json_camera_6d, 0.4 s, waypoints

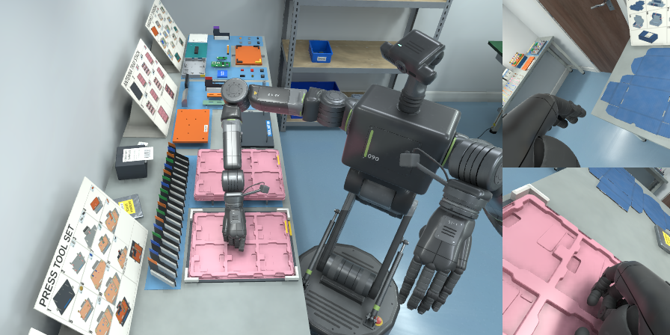R -36 256 1335, 1 74 67, 5 67 -74, 16, tips 17 25 107, 17 68 108, 6 44 72, -10 40 64, -22 39 57. L 293 191 709, -4 74 67, 53 -56 64, 96, tips 15 12 123, 21 -106 124, 4 -106 125, -13 -107 122, -28 -104 102. Base. Camera 1095, 4 -74 -67
{"right": {"position": [-0.036, 0.256, 1.335], "rotation": [0.999, -0.043, 0.030, 0.051, 0.667, -0.744], "gripper": 0.016, "thumb": [0.017, 0.025, 0.107], "index": [0.017, 0.068, 0.108], "middle": [0.006, 0.044, 0.072], "ring": [-0.010, 0.040, 0.064], "little": [-0.022, 0.039, 0.057]}, "left": {"position": [0.293, 0.191, 0.709], "rotation": [-0.848, -0.379, 0.371, 0.529, -0.559, 0.639], "gripper": 0.096, "thumb": [0.015, 0.012, 0.123], "index": [0.021, -0.106, 0.124], "middle": [0.004, -0.106, 0.125], "ring": [-0.013, -0.107, 0.122], "little": [-0.028, -0.104, 0.102]}, "base": [0.000, 0.000, 0.000]}

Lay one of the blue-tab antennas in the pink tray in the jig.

{"right": {"position": [-0.034, 0.214, 1.295], "rotation": [0.999, -0.042, 0.030, 0.051, 0.665, -0.745], "gripper": 0.012, "thumb": [0.017, 0.027, 0.107], "index": [0.017, 0.067, 0.107], "middle": [0.006, 0.043, 0.074], "ring": [-0.010, 0.040, 0.066], "little": [-0.021, 0.039, 0.060]}, "left": {"position": [0.293, 0.191, 0.709], "rotation": [-0.848, -0.379, 0.370, 0.529, -0.559, 0.639], "gripper": 0.096, "thumb": [0.015, 0.012, 0.123], "index": [0.021, -0.106, 0.124], "middle": [0.004, -0.106, 0.125], "ring": [-0.013, -0.107, 0.122], "little": [-0.028, -0.104, 0.102]}, "base": [0.000, 0.000, 0.000]}
